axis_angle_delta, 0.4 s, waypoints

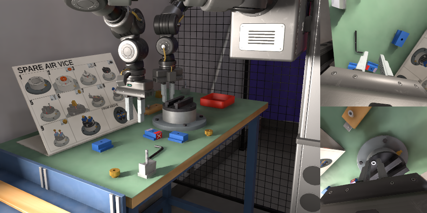R 438 -36 90, -1 0 -100, -60 -80 0, 19. L 395 270 107, 1 0 -100, 99 -10 1, 32. Base. Camera -156 1120 427, 46 -84 -27, -88 -47 -2

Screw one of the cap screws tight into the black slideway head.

right position: 0.0 -0.1 0.0; rotation: 0.00 0.00 1.00 52.3
left position: 0.0 0.0 0.0; rotation: -0.76 0.65 -0.02 0.3
base: 0.0 0.0 0.1
